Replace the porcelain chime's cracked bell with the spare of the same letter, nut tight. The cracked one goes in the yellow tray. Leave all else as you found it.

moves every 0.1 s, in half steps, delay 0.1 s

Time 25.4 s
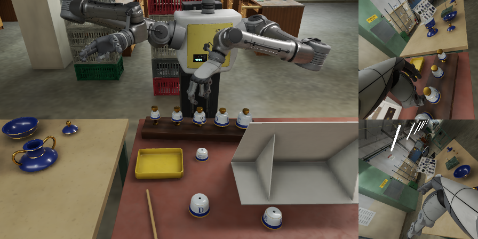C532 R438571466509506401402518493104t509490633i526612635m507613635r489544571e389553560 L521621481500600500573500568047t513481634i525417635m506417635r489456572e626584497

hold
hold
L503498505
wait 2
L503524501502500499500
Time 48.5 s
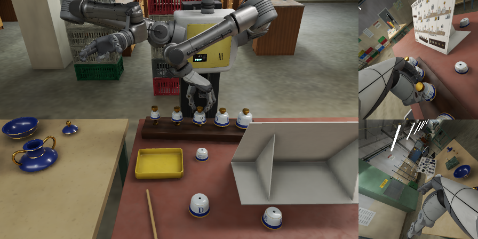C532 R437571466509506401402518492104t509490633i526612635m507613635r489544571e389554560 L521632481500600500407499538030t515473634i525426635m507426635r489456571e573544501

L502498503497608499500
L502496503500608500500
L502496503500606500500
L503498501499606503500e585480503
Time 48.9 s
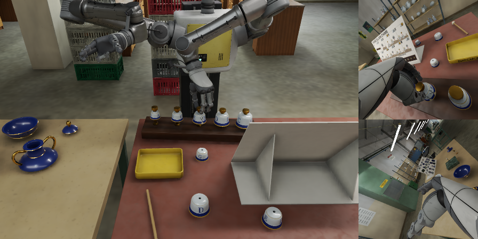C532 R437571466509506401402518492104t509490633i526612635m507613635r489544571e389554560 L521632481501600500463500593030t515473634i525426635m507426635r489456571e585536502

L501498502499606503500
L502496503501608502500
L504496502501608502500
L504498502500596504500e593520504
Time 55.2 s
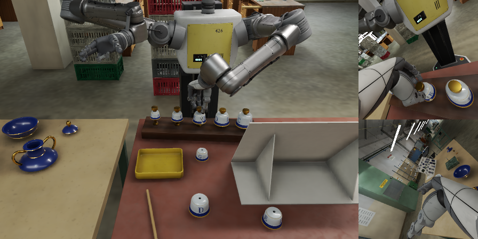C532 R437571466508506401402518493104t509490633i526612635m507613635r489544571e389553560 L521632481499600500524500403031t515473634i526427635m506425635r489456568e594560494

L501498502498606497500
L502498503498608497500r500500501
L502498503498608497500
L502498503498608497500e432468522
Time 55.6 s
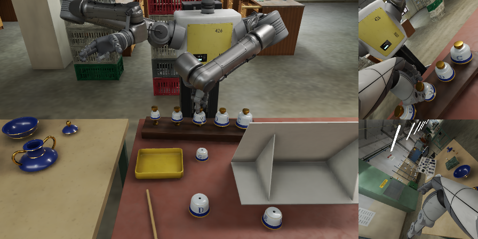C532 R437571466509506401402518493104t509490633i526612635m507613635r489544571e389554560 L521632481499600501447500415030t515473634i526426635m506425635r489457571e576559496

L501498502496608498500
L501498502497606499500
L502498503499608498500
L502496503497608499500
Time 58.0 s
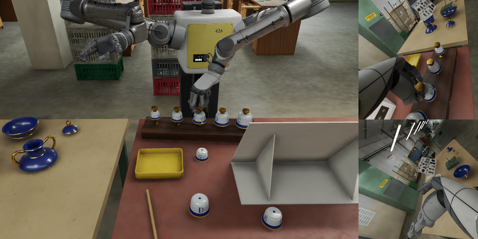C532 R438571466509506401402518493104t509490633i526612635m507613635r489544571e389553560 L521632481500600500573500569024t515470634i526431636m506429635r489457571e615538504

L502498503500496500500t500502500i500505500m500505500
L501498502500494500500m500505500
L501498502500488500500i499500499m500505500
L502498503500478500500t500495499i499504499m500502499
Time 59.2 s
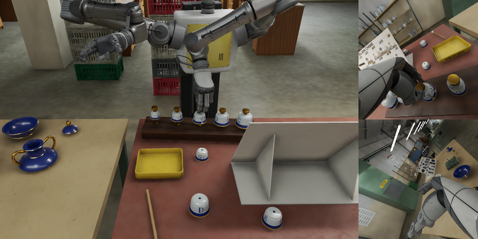C532 R437571466508506401402518493104t509490633i526612635m507613635r489544571e389554560 L522632481498600500456500590017t515468634i526435636m507436635r489456564e584536503

L499500503501396497500t502473490r500499497
L499498503499394498500t502473490i497515494
L498498501500394500500t502473490r500499498
L498498501500396500500t502473490i497516494
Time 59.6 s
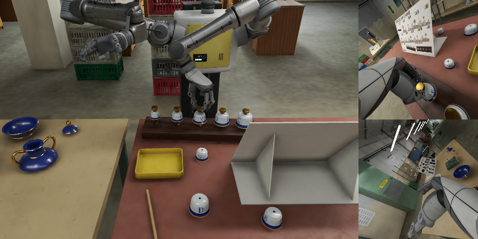C532 R437571466509506401402518493104t509490633i526612635m507613635r489544571e389554560 L521632481500600499405500532017t516468634i526435636m507435635r489455561e572543502

L500498500500396500500t502473490r500499499
L500498500500394500500t502474491
L500498500501394502500t502473490
L502498499501394502500t502474491
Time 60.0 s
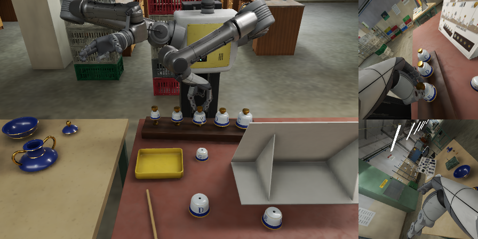C532 R437571466509506401402518493104t509490633i526612635m507613635r489544571e389554560 L521632482501600499410500456016t516468634i527435636m507435635r489454560e571554498

L502498499501394502500t502474491e532536484
L502498499500396500500t502474490
L502498499498396501500t502474490
L503498498499394503500t503474490
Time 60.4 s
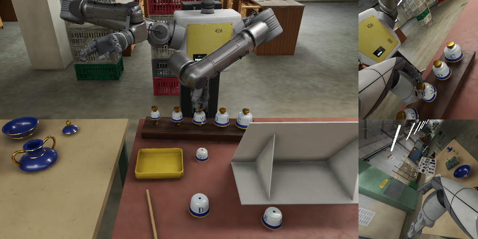C532 R437571466509506401402518492104t509490633i526612635m507613635r489544571e389554560 L521632482502600499468500405016t516468634i527435636m507435635r489454560e581560495

L503498498500394504500t503474491
L504496500499392503500t503474491
L504496500501392502500t503474491
L504496500499394503500t503474490m499512494e600480513
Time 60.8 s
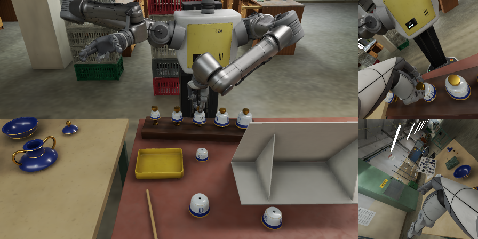C532 R437571466509506401402518492104t509490633i526612635m507613635r489544571e389553560 L521631481502600500545499411016t516468634i527435636m507435635r489454560e601560494

L504496500499394503500t503473490
L505496501500396504500t503474491
L505496501500414504500t503473491m499512495
L504494502499436503500t503474491
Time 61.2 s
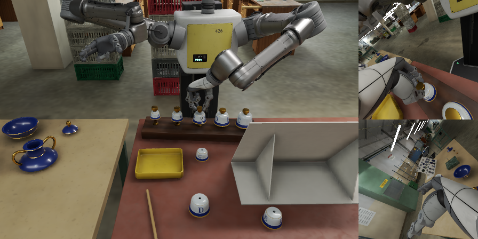C532 R438571466509506401402518492104t509490633i526612635m507613635r489544571e389553560 L521631481501600501593500463016t516468634i527435636m507435635r489454560e617552499

L504494502499464503500t503474491
Lt503474490i496517493
Lt503473490
Lt503473490
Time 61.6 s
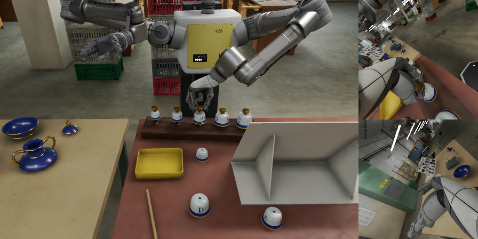C532 R437571466509506401402518493104t509490633i526612635m507613635r489544571e389553560 L521631481500600501598500478016t516468634i527435636m506436635r489454560e619548501

R504496500t501504501i500498501m500498500 L504494502t502477492i496515494m500510496
R512492481501500502500t501507501i500494501m500495500 L504472502t502480494i497514495m500508497
R523494461504500502500t501509500i500491500m500492500 L507448500t502482494i497513495
R549516453511500503500t502510500i500492499m500490500e515622371 L530438496t502481494
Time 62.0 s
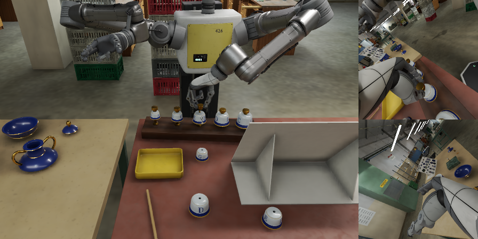C532 R440570462509508401402517493093t510497634i526605637m507607635r489544571e387565551 L522625481500600501598500478017t515468634i526435636m507435636r489454560e620545502

R574538457516498504500t502510500m500490500e542592357 L559442493t502481494
R582540470515498505500t502510500i500495499m500489500e549546381 L573460494t502479493
R573536485512498505500t501505500i500495500m500494500e545492418 L572482497t502477493i497515495m499509496
R562534491512498505500t501504500i500494500m500495500e544440440 L568490497t503476492i497516494m499510496
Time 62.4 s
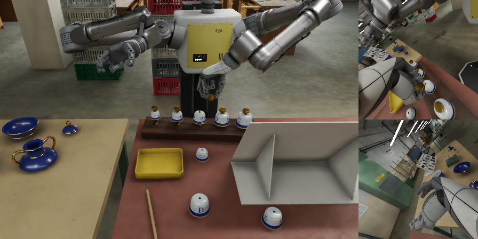C532 R455580454509519402401515494071t512509634i526597635m506595635r489544571e396576526 L535617479499600501598501478017t515468634i526435636m506435635r489454560e632541508

R557536494514498504500i500494500m500496500e552406446 L565490497t502479493i497514495m500508496
R556538497515498503500t500502500i500498500m500498500e559406447 L567490496t502481494i498513495m500507497
R557540499516500504500t501512499i500495500m500494499r500500498e566420443 L570488494t502481494
R570548501520500507500t500501500i500499500m500499500r499500500e587428431 L581482492t502481494
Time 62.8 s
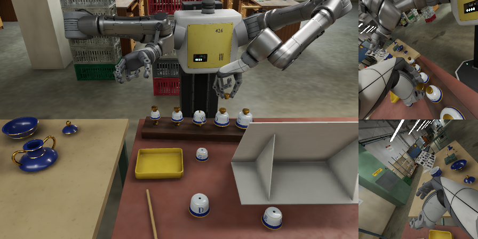C532 R467588453509528404401513494061t513514634i526591635m506590635r489544571e409557514 L549615478499600501598501478017t515469634i526435636m506436635r489454560e643542514

R582556505523498507500t500497500i500499500r500500501e606436424 L593476489t502481494
R589556513523498507500r500500501e616448425 L599472491t502478493i497514495m500508497
R590556519525500506500e622462431 L595470493t502475492i496516494m500509496
R588552532525500506500e625468441 L584470493t503473490i496517493m500511495
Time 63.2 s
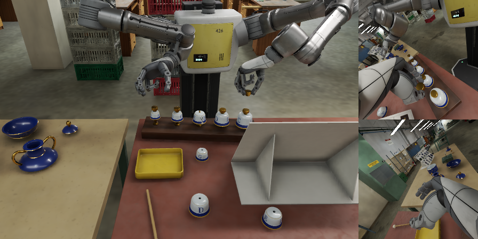C532 R486602455508543410400509495063t512511634i526590635m506590635r489544571e433545498 L570610475499600501598501478017t515468634i526435636m506436635r489454560e655542524

R585548543524498505500e629468455 L572472493t503473490
R582542554522498506500e629462466 L559478493t503473490
R577536564523498507500e633458482 L545482497t503473490
R571530574525498506500e628456497 L527488498t502475492m500510496
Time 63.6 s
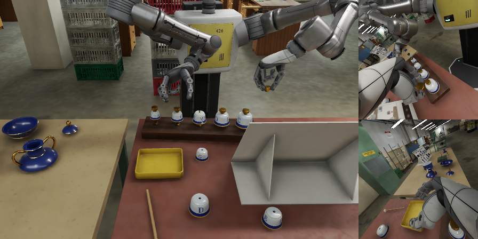C532 R504612466506557418400504495063t512511634i526590635m506590635r489544571e463537490 L583605474499600501598501478016t516468634i526435636m507436635r489454560e661542530

R565524583524498505500e623454512 Lt501481494i497513495m500506497
R557522589524498505500e621452524 Lt501481494
R548520590524498505500e615454535 L495498503499500498500t501481494
R540528576518498503500e593480524 Lt501481494
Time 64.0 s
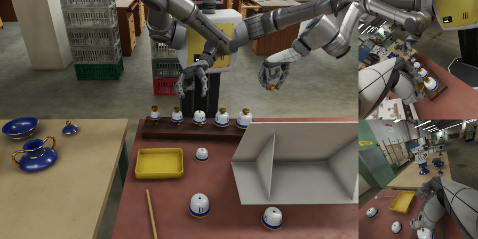C532 R516617485504569428400501495063t512511634i526590635m506590635r489544571e491526495 L585605473500600501598501478017t515468634i526435636m507435635r489454560e661541530

R531538556513498502500e569518504 Lt501481494
R517544525 Lt501481494
R504542495 Lt501481494
R498528489 Lt501481494
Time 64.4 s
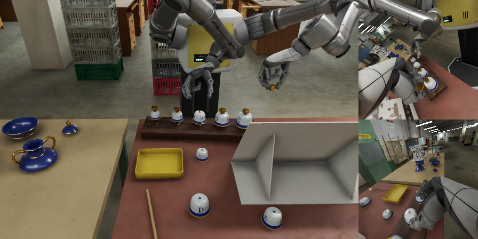C532 R521626491504573431400500494063t512511634i526590635m506590635r489544571e502532494 L585605473500600501598500478017t515468634i526435636m507435635r489454560e661541530

R498510497502500499500 Lt501481494
Lt501481494
Lt501481494
Lt501481494
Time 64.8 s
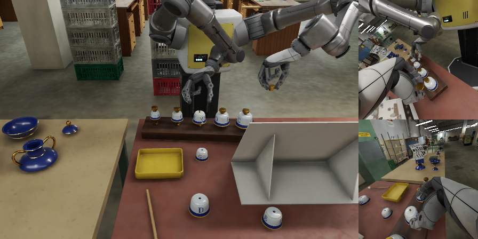C532 R521628490504573432400500494063t512511634i526590635m506590635r489544571e502533494 L585605474500600501598500478017t515468634i526435636m507435635r489454560e661541530

L498498501t501481494
R497500502 L496498500t501481494
R496498505 L495498499t501481494m500506498
Lt501481494
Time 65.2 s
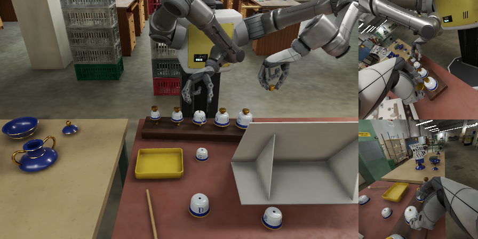C532 R521628490504573432400500494063t512511634i526590635m506590635r489544571e502533494 L585605473500600501598500478017t515468634i526435636m507435635r489454560e661541530

R497498502 L497496502t501481494i498514495
Lt501481494
Lt501481494m499507497
R499504498 Lt501481494
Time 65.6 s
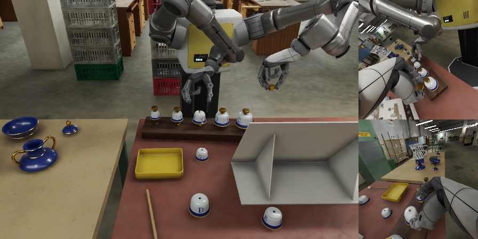C532 R521628490504573432400500494063t512511634i526590635m506590635r489544571e501533494 L584605473500600501598500478017t515468634i527435636m507435636r489454560e660541530

R498522489 Lt501481494
R500538479 Lt501481495
R499544475 Lt501481495m500506498
R500542477 Lt501481494
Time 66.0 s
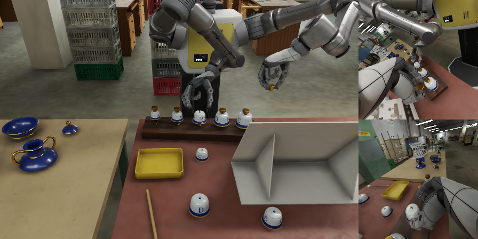C532 R521635486504573432400500495063t512511634i526590635m506590635r489544571e502539491 L584605473500600501598500478017t515469634i527435636m506435635r489454560e660541530

R498536480 Lt501481494
R497526488 L498498504t501481494
R497512495 Lt501481494
Lt501481494
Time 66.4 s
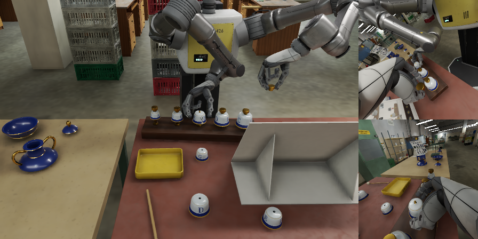C532 R521641482504573432400500495063t512511634i526590635m506590635r489544571e503543489 L584605473500600501598500478017t515468634i527435636m506435636r489454560e661541530

Lt501481494
Lt501481494
Lt501481494
Rt500502500i500499500m500499500 Lt501481494
Rt501505500i500496500m500496500 Lt501481494
Rt501508500i500492500m500492500 Lt501481494
Rt502510500i500490500m500490500 Lt501481494
Rt502511500i500489500m500490500 Lt501481494
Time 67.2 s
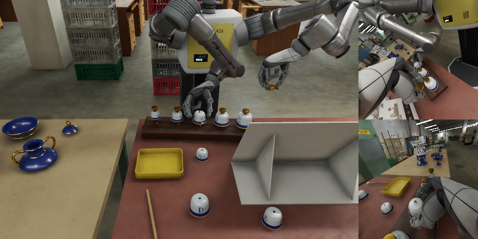C532 R521641482504573432400500494051t513517634i526584635m506584635r489544571e503543489 L584605473500600501598500478017t515468634i527435636m506435636r489454560e661541530

Rt502510500i500490500m500490500 Lt501481494
Rt500497500i500495500m501500500 Lt501481494
Rt500503499i499499499m500498498 Lt501481494
Rt501512498i499497499m500495498r500500497 Lt501481494
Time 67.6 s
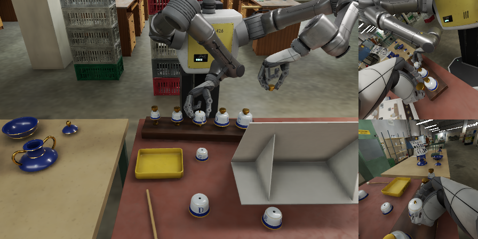C532 R521641482504573432400500494041t514520634i526577636m507579636r489544571e503543489 L584605473500600501598500478017t515468634i527435636m506435636r489454560e661541530

Rt502519496i499494498m500492497 Lt501481494
Rt501517496m500493498r500500497 Lt501481494
R499478503t501517497i499491499m500491498r500500497 Lt501481494
R498450501t501516497r500500497 Lt501481494
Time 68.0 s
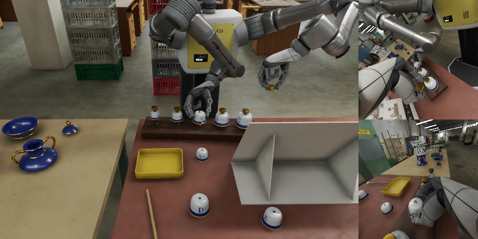C532 R521640482504573432400500494038t514523634i525577635m507579635r489544568e502542489 L584605473500600501598500478017t515468634i527435636m506435636r489454560e661541530

R491424493t501516497r500500497 Lt501481494
R486410480t501517497i499491498r500501497e443424529 Lt501481494
R473432453t501517497r500501497e429442521 Lt501481494i497514495
R457468426t501517497i499492498r500501497e420474505 Lt501481494
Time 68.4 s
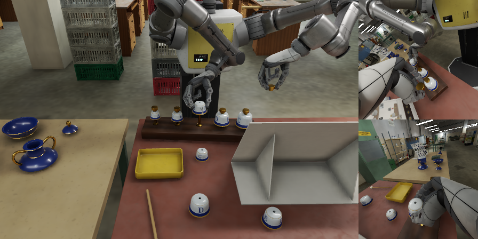C532 R520624479504573432400500494038t514523634i525576636m507578635r489544564e490528494 L584605473500600501598500478017t515468634i527435636m506435636r489454560e661541530

R446500409t501518496e424500493 Lt501481494
R443516406t501518496r500501498 Lt501481494
R441528412t501518496 Lt501481494
R437536421t501517496r500501499 Lt501481494
